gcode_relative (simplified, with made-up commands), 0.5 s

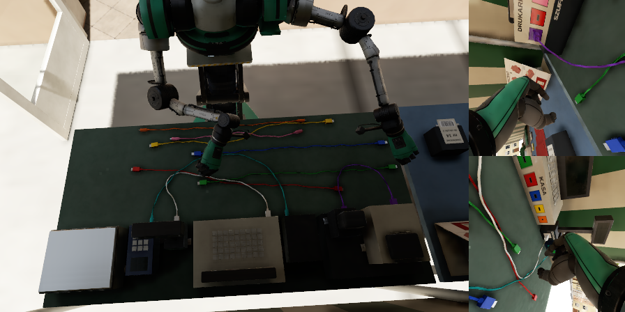R 530 -92 122, -1 -65 -76, 100 0 -1, 18, tips 15 24 124, 15 71 126, 6 43 74, -10 41 66, -22 39 60. L 537 678 117, -1 64 -77, -100 -2 0, 18, tips 15 -23 125, 15 -70 126, 6 -43 74, -10 -41 66, -21 -39 59. Base. Camera 886 25 1099, -37 1 -93, 7 100 -2

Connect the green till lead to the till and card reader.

T1 G91 G1 X27.0 Y4.0 Z-68.3 A0.0 B0.0 C0.0 S13.5
T1 M100 (thumb) -0.9 1.2 0.7
T1 M100 (index) -0.6 -1.9 -0.2
T1 M100 (middle) 0.1 -0.1 0.5
T1 M100 (ring) 0.0 0.0 0.6
T1 M100 (little) 0.8 0.0 -0.1
T2 G91 G1 X5.7 Y-1.5 Z-67.3 A0.0 B0.0 C-0.7 S18.5
